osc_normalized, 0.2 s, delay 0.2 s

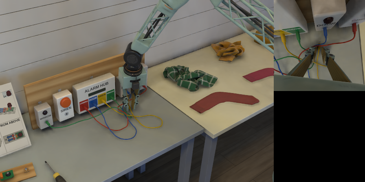R 391 -802 26, -5 -16 -99, -96 29 0, 23. Camera 1257 413 1127, -50 -66 -56, -80 59 1

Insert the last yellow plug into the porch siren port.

[0.000, 0.000, 0.000, 0.000, 0.000, 0.000, 0.98]
